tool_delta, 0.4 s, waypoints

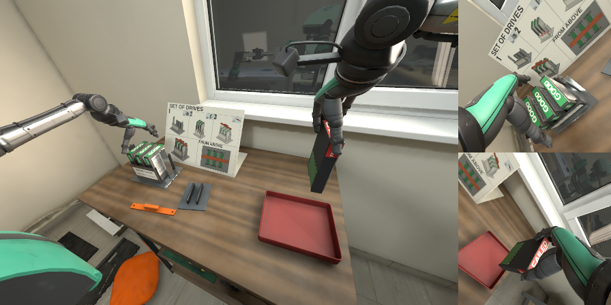R 201 183 284, 20 97 -12, 15 9 98, 89, tips 15 0 126, 21 96 125, 3 111 125, -13 108 122, -28 101 104. L -379 325 522, -18 98 1, -46 -7 -88, 96, tips 16 27 115, 20 -122 116, 4 -121 116, -12 -120 113, -28 -113 96. Base. Head 22 28. Camera 513, -4 60 80, 100 6 0

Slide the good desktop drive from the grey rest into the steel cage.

R500500498500500500485t496543497i499499500m503467500r502481503 L498502487500500500500t501497502i501502500m500504502r500502501l500498499 B500500500 E496497
